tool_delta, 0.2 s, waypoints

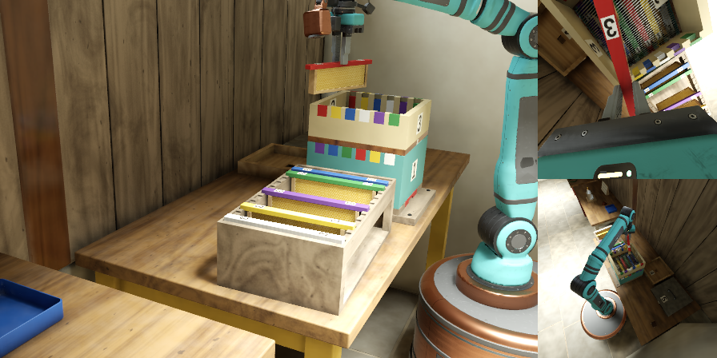R 198 190 1589, 0 100 0, 67 0 -75, 19. Camera 609, 1 32 95, 100 -3 0

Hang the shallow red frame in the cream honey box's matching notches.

R565450515501500464481
